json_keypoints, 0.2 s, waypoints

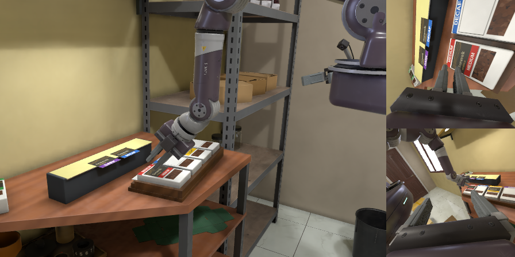R 280 -20 328, 22 96 -14, 95 -25 -21, 94. L 492 408 97, 57 31 -76, -66 -38 -65, 18. Camera -241 851 439, 75 -60 -28, -61 -79 3
{"right": {"points": [254.0, -135.3, 345.2, 226.6, -5.4, 339.9, 334.4, -33.7, 315.9]}, "left": {"points": [423.4, 370.5, 188.3, 479.3, 400.3, 84.7, 504.1, 414.8, 109.1]}}

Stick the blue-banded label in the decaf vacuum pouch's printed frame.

{"right": {"points": [253.7, -135.4, 345.2, 226.4, -5.5, 339.9, 334.2, -33.8, 315.9]}, "left": {"points": [454.9, 378.7, 190.2, 518.0, 409.5, 91.0, 542.2, 422.3, 117.8]}}
